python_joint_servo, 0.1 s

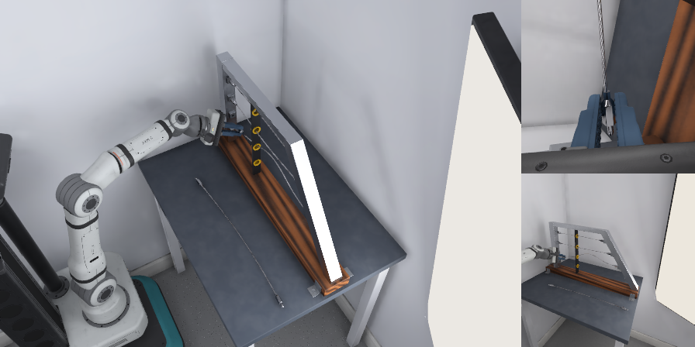R joints -23 7 91 -54 35 133, 675 151 142, 88 -13 -46, -47 -29 -83, 12. Torso joints 56. Base. Camera 194 -910 1322, 30 56 -77, 88 -48 -1
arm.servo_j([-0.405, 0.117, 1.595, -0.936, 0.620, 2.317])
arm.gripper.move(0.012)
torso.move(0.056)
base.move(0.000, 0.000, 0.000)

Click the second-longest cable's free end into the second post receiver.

arm.servo_j([-0.367, 0.100, 1.556, -0.751, 0.579, 2.262])
arm.gripper.move(0.000)
